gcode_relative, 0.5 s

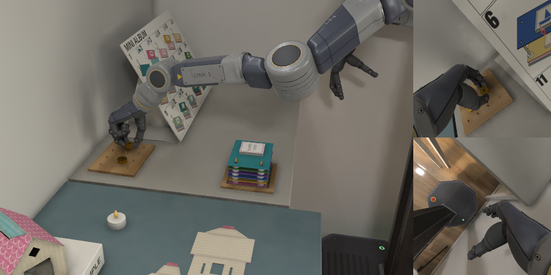R 102 -169 878, -65 4 -76, 76 7 -64, 96, tips 15 -12 123, 21 106 124, 4 106 125, -13 107 122, -28 104 102. L 689 249 831, 2 0 -100, -98 18 -2, 16, tips 15 -32 124, 24 -64 125, 7 -64 124, -10 -40 59, -21 -39 53. Base. Camera 273 1249 1401, 19 -87 -46, -98 -21 0

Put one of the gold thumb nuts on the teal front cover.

T2 G91 G1 X-13.1 Y2.8 Z75.7 A0.0 B-0.1 C4.4 S1.5
T2 M100 (ring) -0.4 -0.8 -0.9
T2 M100 (little) -0.3 -1.1 -1.7
